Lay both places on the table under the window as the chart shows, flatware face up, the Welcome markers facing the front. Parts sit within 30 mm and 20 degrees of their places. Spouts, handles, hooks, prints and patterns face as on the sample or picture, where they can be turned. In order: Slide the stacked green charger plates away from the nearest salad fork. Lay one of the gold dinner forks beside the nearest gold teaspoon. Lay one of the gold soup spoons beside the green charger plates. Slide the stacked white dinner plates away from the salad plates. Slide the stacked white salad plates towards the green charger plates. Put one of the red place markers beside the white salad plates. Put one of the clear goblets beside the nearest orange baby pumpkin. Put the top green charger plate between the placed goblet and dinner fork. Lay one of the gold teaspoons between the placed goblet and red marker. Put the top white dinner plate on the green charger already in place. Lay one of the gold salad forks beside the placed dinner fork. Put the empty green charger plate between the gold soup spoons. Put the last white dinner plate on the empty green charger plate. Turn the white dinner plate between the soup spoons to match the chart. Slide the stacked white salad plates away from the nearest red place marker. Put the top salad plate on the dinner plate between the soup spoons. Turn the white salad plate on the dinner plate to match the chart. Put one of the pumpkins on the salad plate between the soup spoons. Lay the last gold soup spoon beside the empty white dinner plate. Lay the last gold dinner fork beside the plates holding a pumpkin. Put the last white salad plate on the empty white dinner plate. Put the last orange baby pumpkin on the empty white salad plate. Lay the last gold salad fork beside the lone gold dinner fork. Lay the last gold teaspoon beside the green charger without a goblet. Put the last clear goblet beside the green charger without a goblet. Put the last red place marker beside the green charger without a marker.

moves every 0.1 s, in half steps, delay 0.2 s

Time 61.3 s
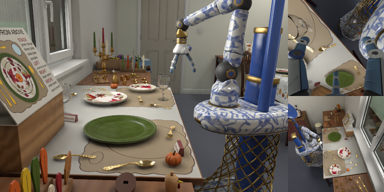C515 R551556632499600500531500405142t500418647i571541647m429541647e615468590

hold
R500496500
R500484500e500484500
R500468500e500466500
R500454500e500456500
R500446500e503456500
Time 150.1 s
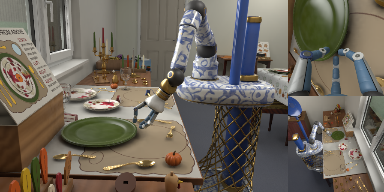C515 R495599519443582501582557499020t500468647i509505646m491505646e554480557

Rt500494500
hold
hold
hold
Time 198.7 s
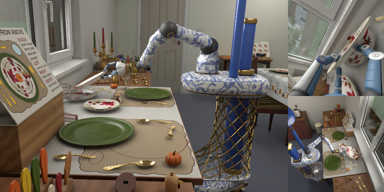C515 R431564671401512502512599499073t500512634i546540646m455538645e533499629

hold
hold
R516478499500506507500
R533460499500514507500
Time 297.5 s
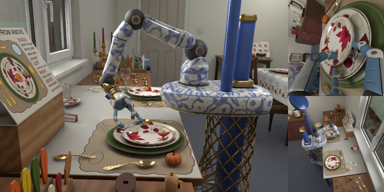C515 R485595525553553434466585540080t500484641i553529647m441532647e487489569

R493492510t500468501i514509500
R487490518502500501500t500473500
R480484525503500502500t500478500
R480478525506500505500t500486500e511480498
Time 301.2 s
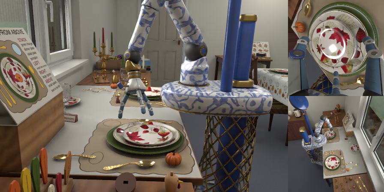C515 R494588515507594467477534591142t500418647i571541647m429541647e522457552

R526514467531522505500
R526514467529522504500
R524514470529520504500
R522512474525518503500
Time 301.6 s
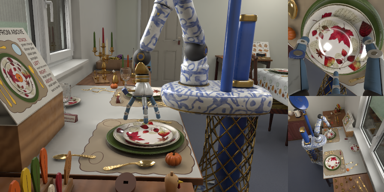C515 R499591509501599486491514599142t500418647i571541647m429541647e535459537

R517510480520514502500
R511508485514510501500
hold
hold
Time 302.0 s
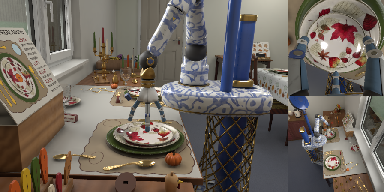C515 R502593505499600498500502600142t500418647i571541647m429541647e546464525

hold
hold
Rt500495498i504502498m496502498
Rt500491495i508505495m492505495
hold
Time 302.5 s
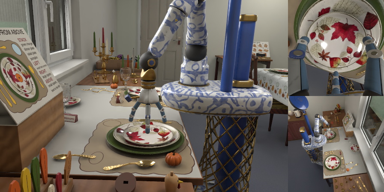C515 R502593505499600499500501600142t500418647i571541647m429541647e546465525

Ri505503497
hold
hold
hold
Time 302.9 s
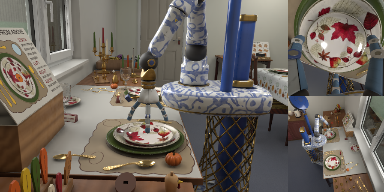C515 R502593505499600499500501600142t500409642i579546642m421546642e546465525

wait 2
R502522504
R504542508499502502500
R503552507
R500548503
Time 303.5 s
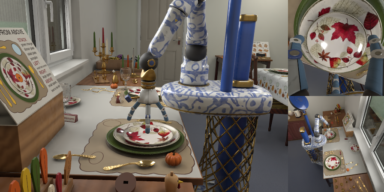C515 R503597505499600499501501600142t500409642i579546642m421546642e544467523

R500538503
R498526506
R495512514500496500500
R493512517500492500500i499498501
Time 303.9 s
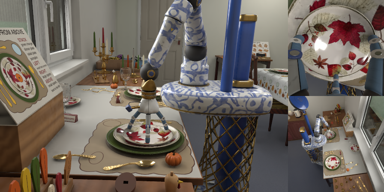C515 R503604506498600499501501600142t500409642i580546642m421546642e540471521

R493512513500484500500m500499501
R498512506500474500500i499497501m501499501
R499512502500466500500
R500514500498462499500i499496501m502500501
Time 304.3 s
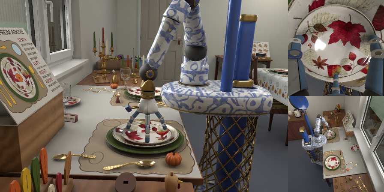C515 R501604508498600499493501600142t500409642i579546642m420545642e538470522

R500514500498460499500i499495501m503501501
R500512500500460500500
R500512500500460500500i499500501m501500500
R500512500499460502500
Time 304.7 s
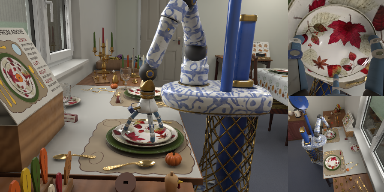C515 R501604509499600499467500595142t500409642i579545642m421546642e535470524

R502512501499460502500i497502501m500501499
R502512501500460500500i498503501e488506499
R502512501500460500500i499503500m502501501e494508495
R502512501500460500500i500503500m503500502e497510493
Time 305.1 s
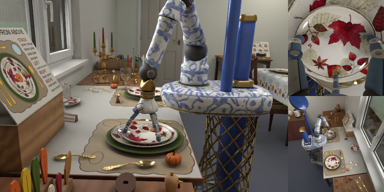C515 R501604508498600498442500582142t500409642i578545643m420546641e533469526

R500512503501460498500i502500499m502499502e497510493
R500514500503460500500i503499498m503499503
R500514500502462501500i507499495m504498503
R502514501500466500500i508500495m504497503e492508497
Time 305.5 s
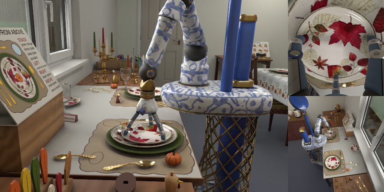C515 R501604508499600498420500560142t500410642i578546643m420546642e534469525

R499514502500472500500i507500495m504498501
R500512500499480502500i506501497m501500499
R500512500497488500500
hold
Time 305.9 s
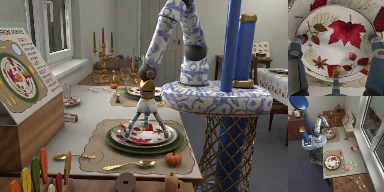C515 R501604508499600499410499544142t500409642i581544640m421546643e534469525

hold
hold
hold
R500508500
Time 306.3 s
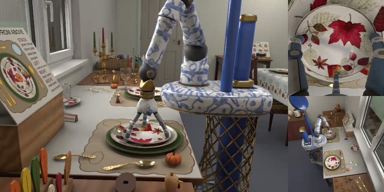C515 R501604508499600499409500541142t500409642i583545640m421546641e533469526

R500504500
R502500501i494500503m500500501
R502496501i491500505m503498503
R500488500m505497504
R500480500i496500502m502499502
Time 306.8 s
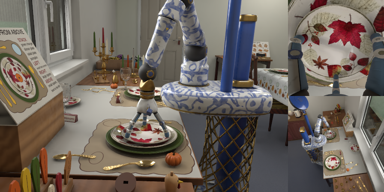C515 R501604508499600498409500541142t500409642i581546641m421546642e533469526

R500464500i501500500m499501499
R500454500m497502498
R500452500i502500499m498501498e536474511
R500462500e535482503
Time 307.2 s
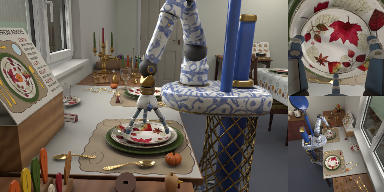C515 R501597508499600498409500541142t500409642i578546643m422545643e537464529

R500478500
hold
hold
hold
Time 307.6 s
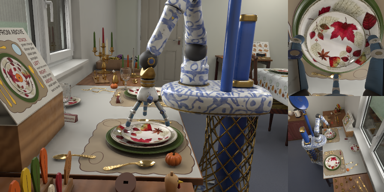C515 R501592509499600498409500541142t500409642i579546642m421545642e542462530

R500502500500508500500
R500504500500516500500
R500508500500524500500
R500510500502532501500
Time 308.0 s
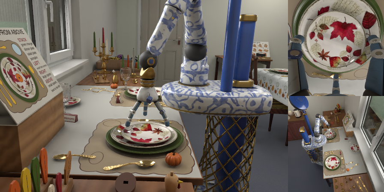C515 R501593508499600498411500546142t500409642i579546642m421546642e542462529

R502512501502536501500
R503512500500538500500
R500512500500538500500
R499512502501538498500
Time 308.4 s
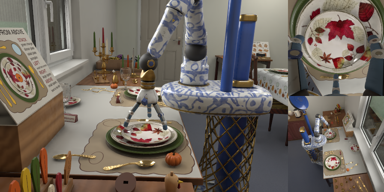C515 R502595508498600498428500569142t500409642i579546642m421546642e543464526

R500512500500538500500
R500512500500538500500
R502512501500538500500
R500512500500536500500
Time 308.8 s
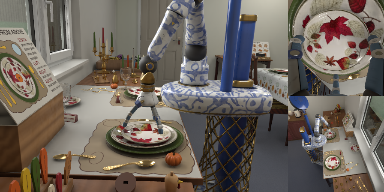C515 R502598509499600499449500586142t500409642i579546642m421546642e544467523

R500510500500534500500
R500512500500532500500
R502520501500522500500
R502526501500512500500
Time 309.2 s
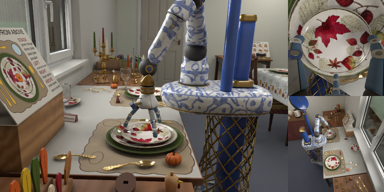C515 R502600508499600499469501595142t500409642i579546642m421546642e544469521

R500522500
R500514500500496500500
R500506500500484500500
R500504500500476500500
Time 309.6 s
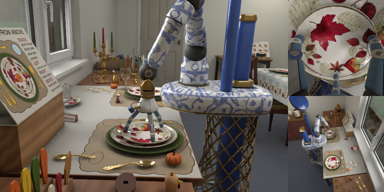C515 R502604508499600499473501596142t500409642i579546642m421546642e542472519

R500504500500468500500i500499500m499500500
R500504500500464500500m499501500
R500504500500462500500
R500504500500466500500t500499500i501498501
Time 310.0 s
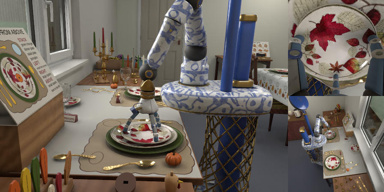C515 R502604508499600499454500589142t500409642i579546642m421545642e540471520

R502504501500472500500m500502500
R499504502500480500500i502499500
R499504502
R500504500500496500500
